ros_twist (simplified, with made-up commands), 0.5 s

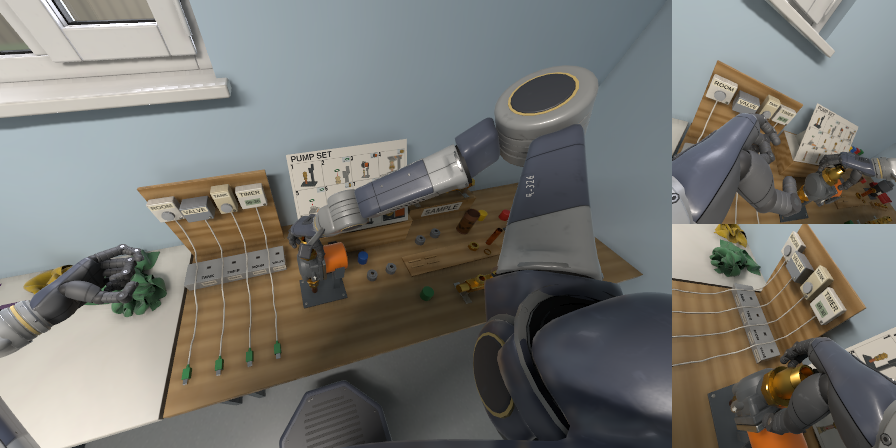R 472 -32 273, 0 -1 -100, 76 65 -1, 72, tips 15 3 124, 23 91 126, 6 90 126, -10 40 66, -21 39 59. L 413 290 400, 8 -95 -30, -100 -9 0, 30, tips 16 -16 107, 16 -78 107, 6 -44 74, -10 -40 66, -22 -39 59. Base. Head -14 49. Camera 109 -18 789, 64 -16 -75, -25 -97 0

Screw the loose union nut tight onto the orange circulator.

right_twist: {linear: {x: -0.001, y: 0.000, z: 0.000}, angular: {x: 0.01, y: 0.00, z: 0.79}}
right_gripper: {position: 0.072}
right_thumb: {thumb_x: 0.000, thumb_y: 0.000, thumb_z: 0.000}
right_index: {index_x: 0.000, index_y: 0.000, index_z: 0.000}
right_middle: {middle_x: 0.000, middle_y: 0.000, middle_z: 0.000}
right_ring: {ring_x: 0.000, ring_y: 0.000, ring_z: 0.000}
right_little: {little_x: 0.000, little_y: 0.000, little_z: 0.000}
left_twist: {linear: {x: 0.000, y: 0.001, z: 0.000}, angular: {x: 0.00, y: 0.00, z: 0.00}}
left_gripper: {position: 0.030}
left_thumb: {thumb_x: 0.000, thumb_y: 0.000, thumb_z: 0.000}
left_index: {index_x: 0.000, index_y: 0.000, index_z: 0.000}
left_middle: {middle_x: 0.000, middle_y: 0.000, middle_z: 0.000}
left_ring: {ring_x: 0.000, ring_y: 0.000, ring_z: 0.000}
left_little: {little_x: 0.000, little_y: 0.000, little_z: 0.000}
cmd_vel: {linear: {x: 0.000, y: 0.000}, angular: {z: 0.000}}
head: {pan: 0.00, tilt: 0.00}
